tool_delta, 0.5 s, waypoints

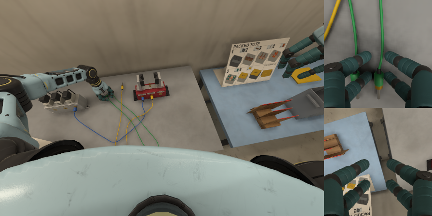R 383 239 239, 0 100 0, -100 0 7, 24, tips 19 -20 131, 19 20 131, -19 20 131, -19 -20 131. L -373 642 394, 3 100 -4, -73 0 -68, 18, tips 19 17 131, 19 -17 131, -19 -17 131, -19 17 131. Base. Camera 1508, 0 90 43, 100 0 0

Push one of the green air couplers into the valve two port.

R500500500500500500501t500501499i500500500m500500500r500500500 L500501502500501500483t500491500i500509500m500504499r500496499 B500500500
